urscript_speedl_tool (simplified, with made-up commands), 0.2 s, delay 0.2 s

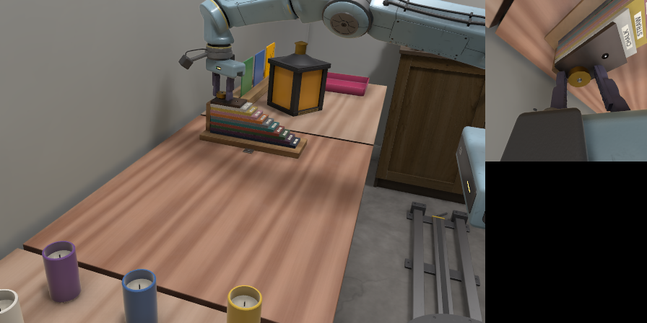R -48 340 1098, 0 100 -1, 70 -1 -71, 38. Base. Camera 459, 2 44 90, 100 -5 0

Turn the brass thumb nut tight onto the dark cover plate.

speedl(in_tool([-0.035, 0.006, -0.002, -0.01, 0.00, -2.02]), a=5)
rq_move(120)
set_base([0.000, 0.000, 0.00])
